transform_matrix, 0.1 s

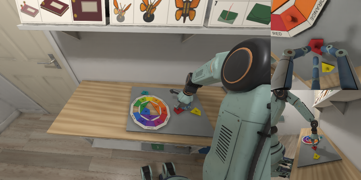R 408 -171 70, 0 -1 -100, 38 -92 1, 32, tips 0 -23 146, 21 12 146, -21 12 146. Base. Camera 55 200 660, 68 -9 -72, -13 -99 0
matrix: 0.923 0.385 -0.003 0.408 0.385 -0.923 -0.008 -0.171 -0.006 0.006 -1.000 0.070; gripper: 0.032; thumb: 0.000 -0.023 0.146; index: 0.021 0.012 0.146; middle: -0.021 0.012 0.146
base: 0.000 0.000 0.000

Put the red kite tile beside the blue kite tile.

matrix: 0.923 0.384 -0.003 0.408 0.384 -0.923 -0.008 -0.172 -0.006 0.006 -1.000 0.065; gripper: 0.025; thumb: 0.000 -0.019 0.146; index: 0.017 0.009 0.146; middle: -0.017 0.010 0.146
